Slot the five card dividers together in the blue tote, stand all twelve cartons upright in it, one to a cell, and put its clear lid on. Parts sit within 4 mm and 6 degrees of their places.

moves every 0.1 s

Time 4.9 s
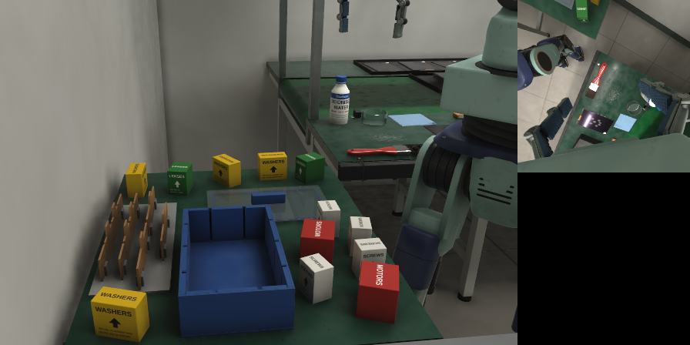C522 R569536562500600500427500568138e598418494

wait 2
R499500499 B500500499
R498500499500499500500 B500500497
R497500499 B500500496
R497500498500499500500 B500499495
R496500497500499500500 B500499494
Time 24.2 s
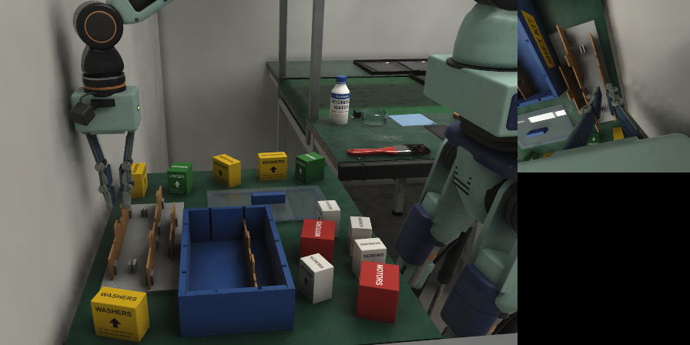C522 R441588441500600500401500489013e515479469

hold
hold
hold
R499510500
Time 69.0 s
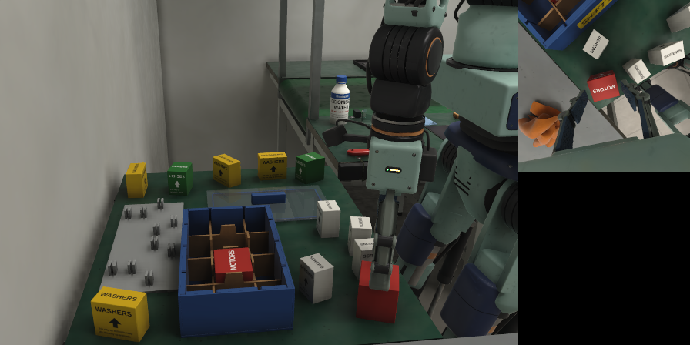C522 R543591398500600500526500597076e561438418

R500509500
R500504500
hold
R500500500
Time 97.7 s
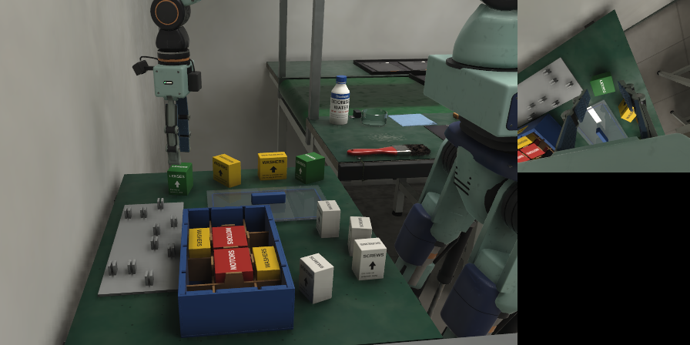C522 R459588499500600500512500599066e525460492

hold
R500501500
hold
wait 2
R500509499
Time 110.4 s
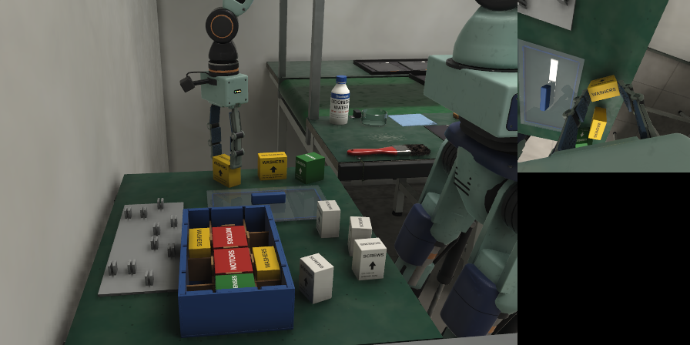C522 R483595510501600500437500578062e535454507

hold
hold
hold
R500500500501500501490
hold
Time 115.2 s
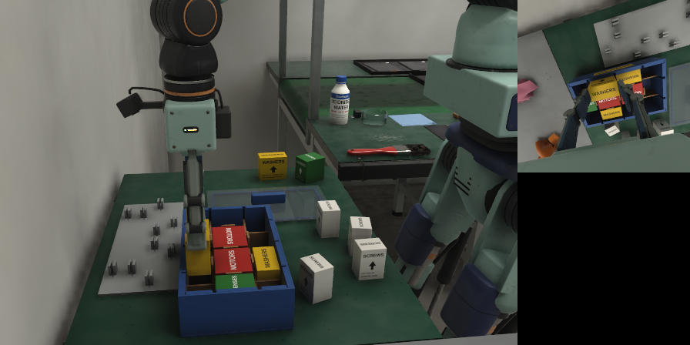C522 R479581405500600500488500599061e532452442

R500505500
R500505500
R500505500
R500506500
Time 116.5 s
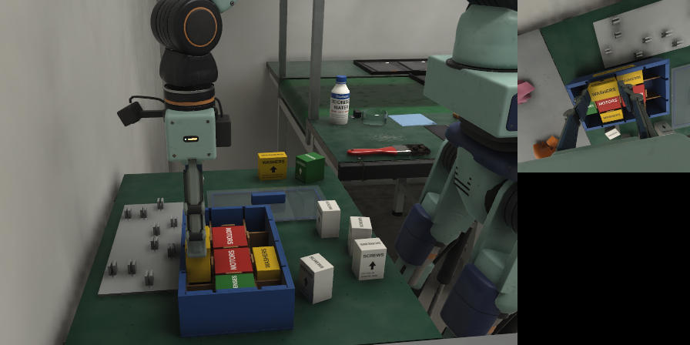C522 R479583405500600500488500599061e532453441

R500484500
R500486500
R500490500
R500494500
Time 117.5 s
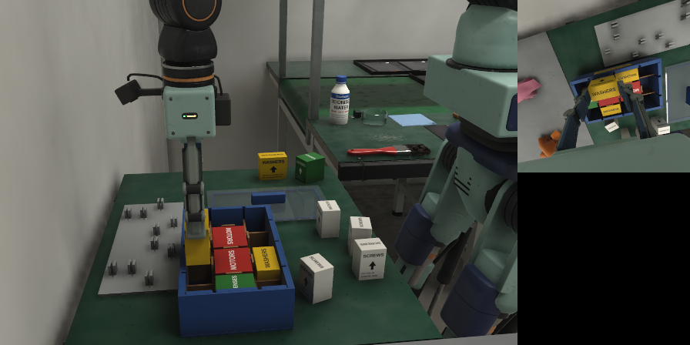C522 R479577405500600500488500599061e534449443

R501501498
R501503498500501500500
R500505499
R500506499
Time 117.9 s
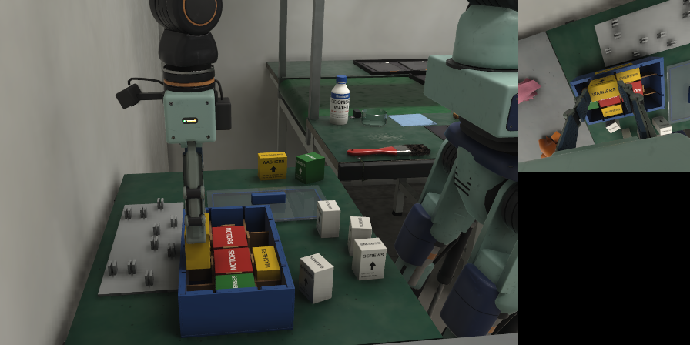C522 R479578404500600500489500599061e533450442

R500506500
R500506500
R500506500
R500505500
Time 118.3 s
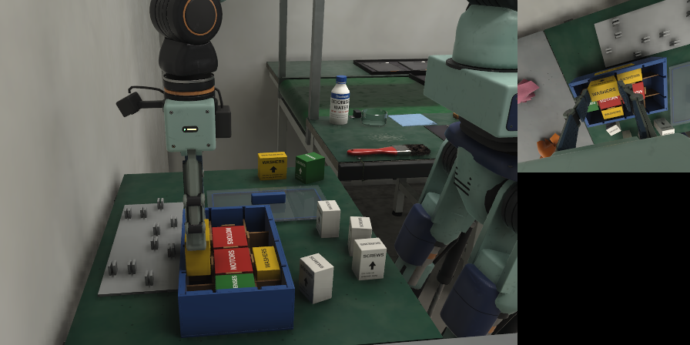C522 R479581404500600500489500599061e532451441

R500505500
R500505500
R500506500
R500506500
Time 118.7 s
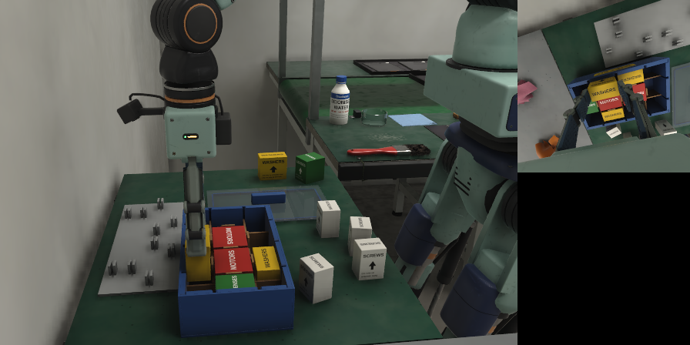C522 R479583404500600500489500599061e532453441

R500506500
R500506501
R500506501
R500505500
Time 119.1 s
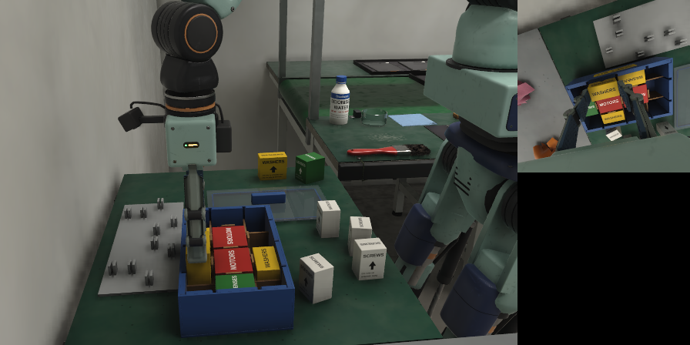C522 R479586404500600500489500599061e531454440

R500505500
R500505500
R500506500
R500506500
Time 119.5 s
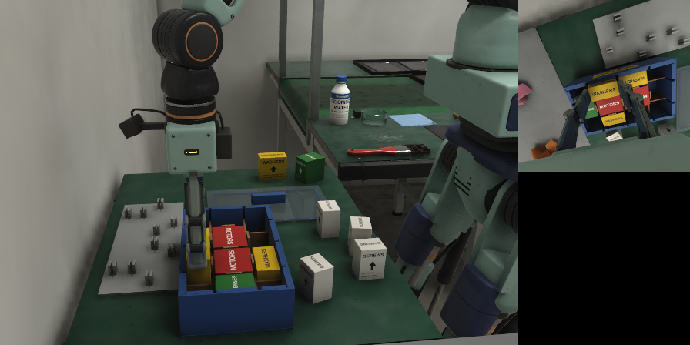C522 R479588404500600500489500599061e530456440

R500506500
R500505500
R500505500
R500505500
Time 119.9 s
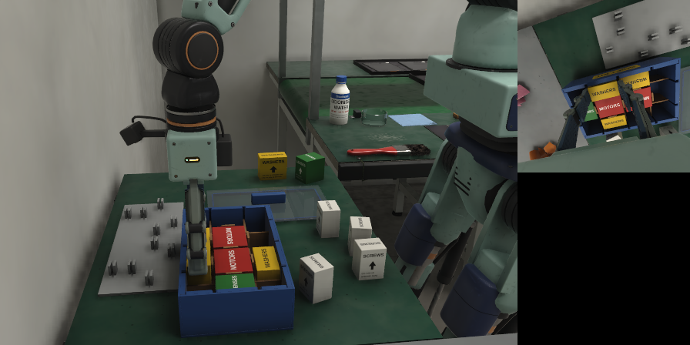C522 R479590404500600500489500599061e529457439

R500505500
hold
hold
hold
R500500500500500500510
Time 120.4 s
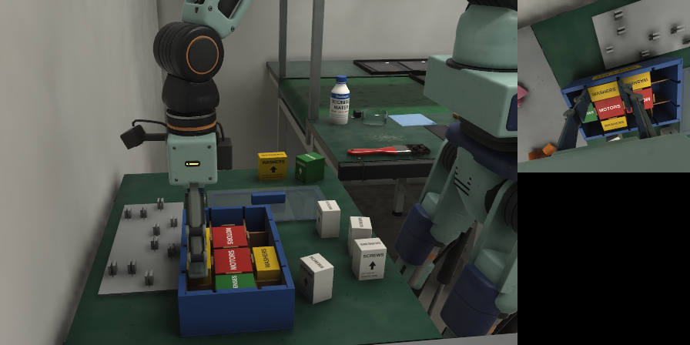C522 R479592404500600500489500599061e529458439

hold
hold
hold
hold
hold
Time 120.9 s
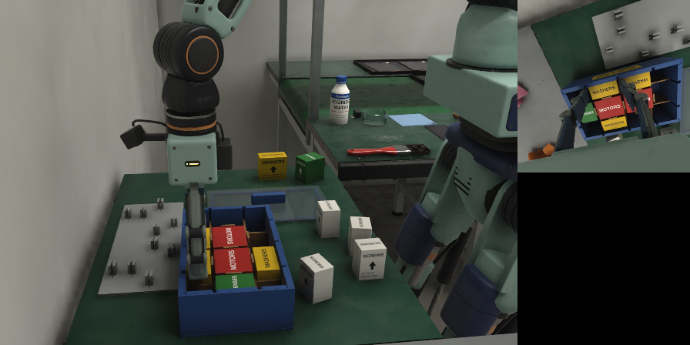C522 R479591404500600500489500599071e529458439

R503491507
R508483516500501500495
R515484530500504500500
R521491541500508499500
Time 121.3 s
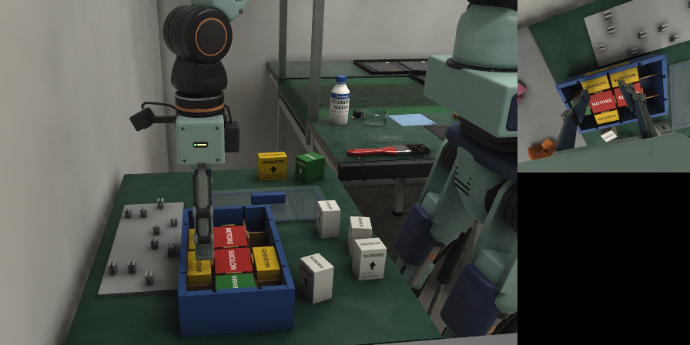C522 R482586411500600500492500600066e532451443

R523496546500512499500
R524498546500514499500
R524499547500516500500
R523499547501517500500
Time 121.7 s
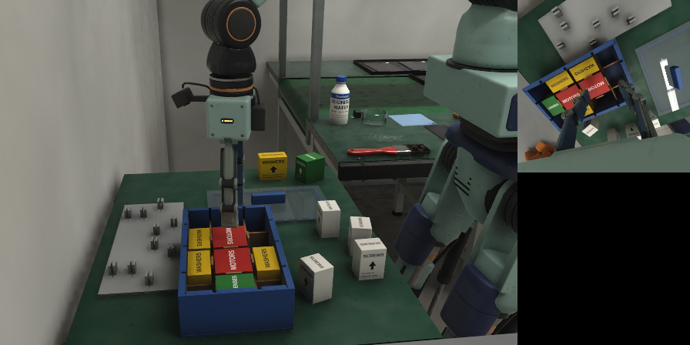C522 R492585431500600500512500599066e536442452

R523499547501517499500
R523499546500516499500
R524500547500517499500
R524499547500517500500
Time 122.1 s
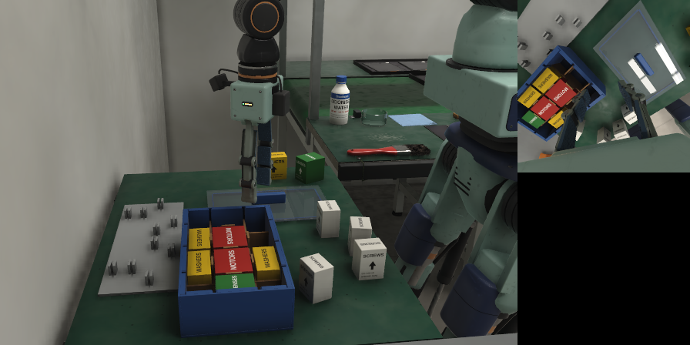C522 R502585452500600500537500593066e540436461

R524499547501516500500
R524499547501516499500
R524499547500517499500
R523499546500517500500
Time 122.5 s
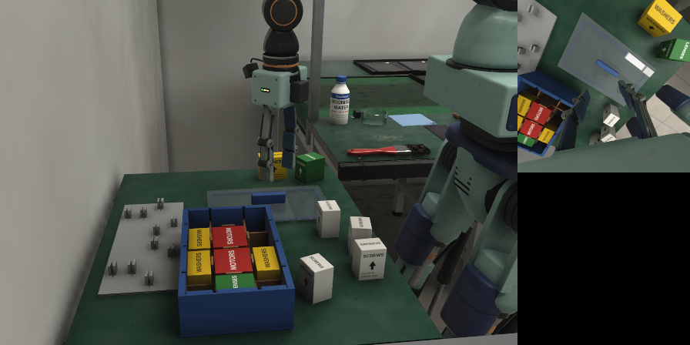C522 R510584470500600500556500583066e544432472

R523499546500516500500
R524499547501516499500
R524499547501516499500
R523499546500515500500
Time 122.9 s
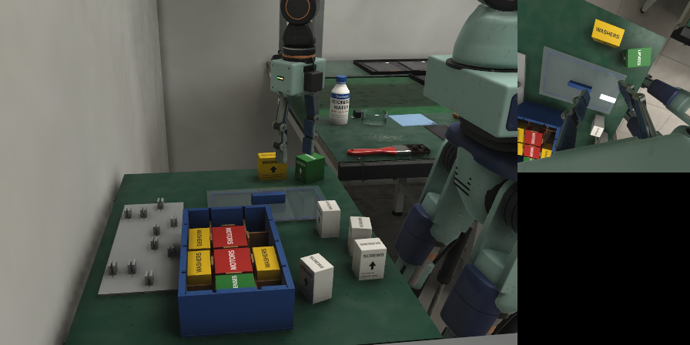C522 R521584492500600500576500564066e548430485

R523499546500512500500
R522501543501508500500
R517506533501504499500
R511510522
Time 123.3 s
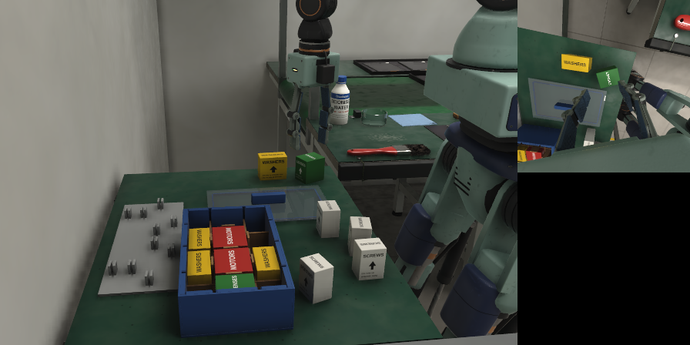C522 R530585510500600500584500554066e553431498

R505510511
R502507503
R500504500
hold
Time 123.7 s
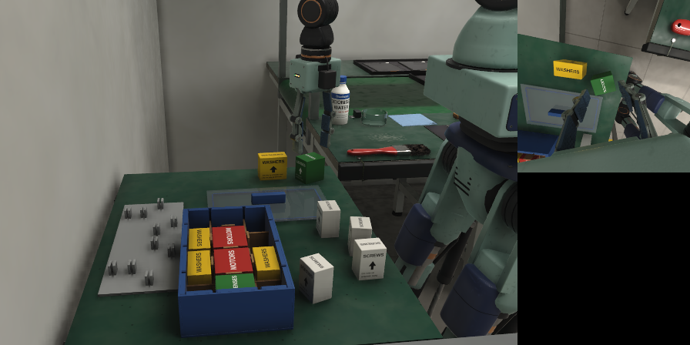C522 R531588513500600500584500554066e551433501

R500500500500501500500
hold
hold
hold
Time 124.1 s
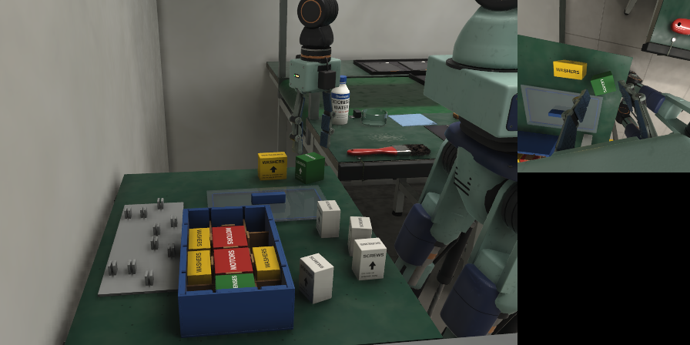C522 R531588513500600500585500553066e551433501

R500509502
R500517503500501500500
R500517502
R500510500
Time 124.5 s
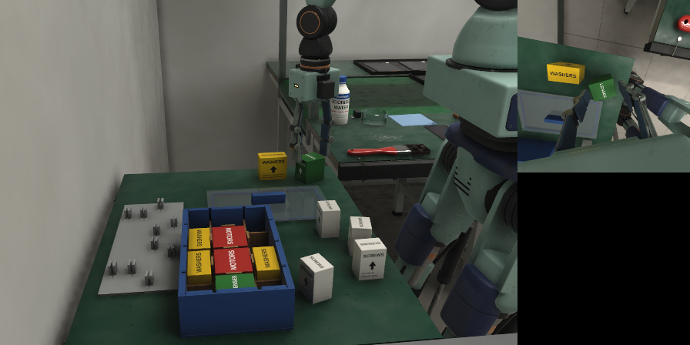C522 R531593514501600500585500552066e547437503

R500504500
hold
hold
R500500500500500500479
hold
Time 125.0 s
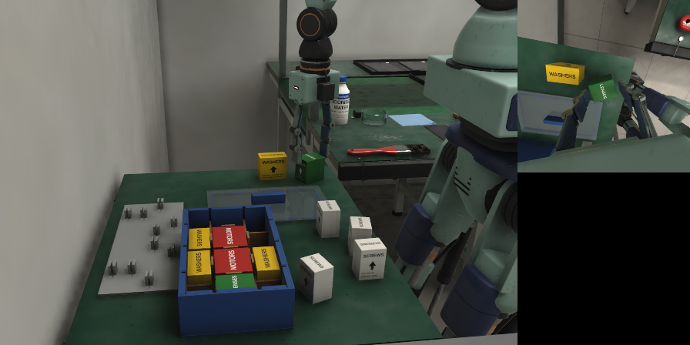C522 R531594514500600500585500552066e547438504

hold
hold
hold
hold
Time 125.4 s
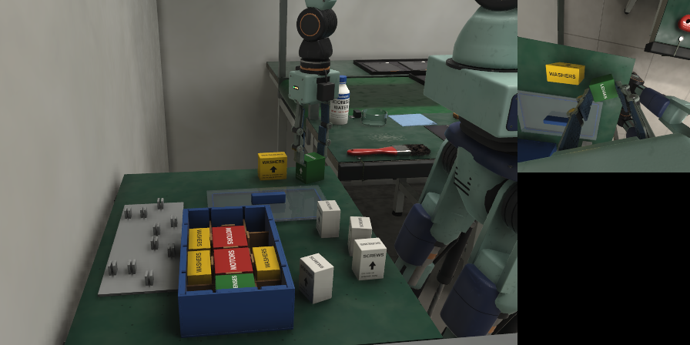C522 R531594514500600500585500552052e547438504

hold
R500500500500500500490
hold
hold
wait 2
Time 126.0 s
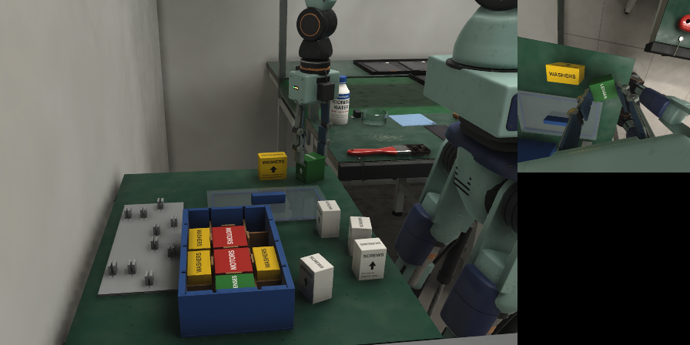C522 R531594514500600500585500552052e547438504

R498488497
R495477492500501500500
R489472480500502500500
R482474469500503500500
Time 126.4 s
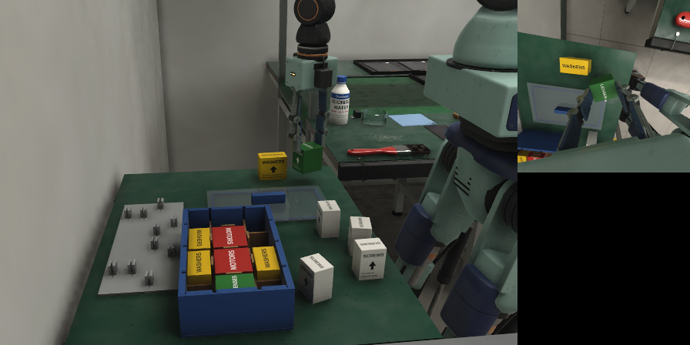C522 R528585508500600500586500550052e551432497

R477480461500506500500e501487465
R475487457500508500500
R475492457500508500500
R474493457499508500500
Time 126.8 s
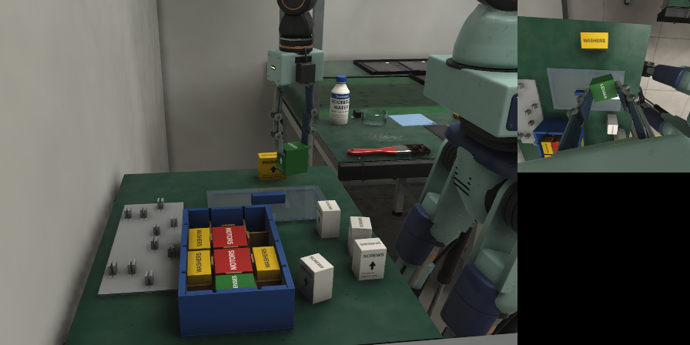C522 R518579490500600501592499540052e550428481

R474494457499508500500
R474494456499509500500
R474494456500509501500
R474493456500508501500
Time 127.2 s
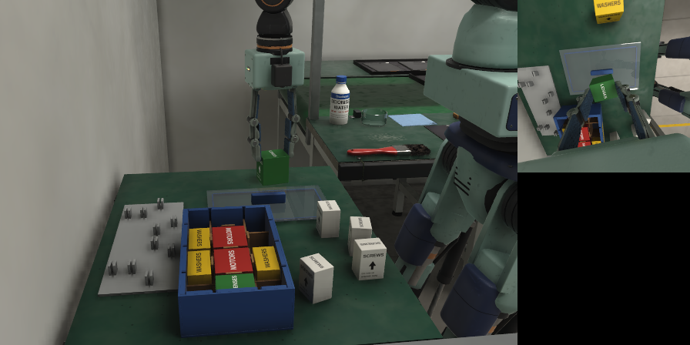C522 R508577473500600501596500529052e548429466

R475494456500508500500
R474494456500508500500
R474494456499508500500
R475493457499508501500
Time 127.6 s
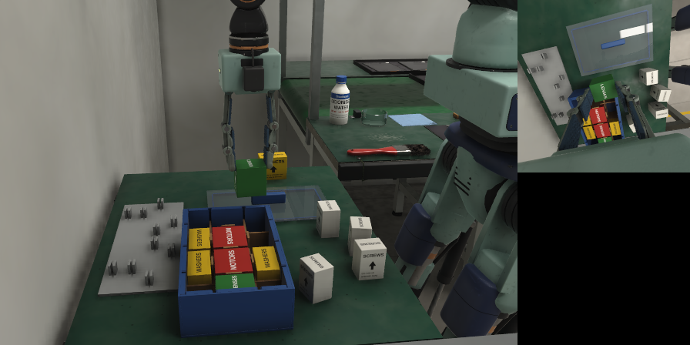C522 R496574451501600501599499516052e547432453

R477495461500506501500
R479498465
R485503474499501500500
R491507485499501500500
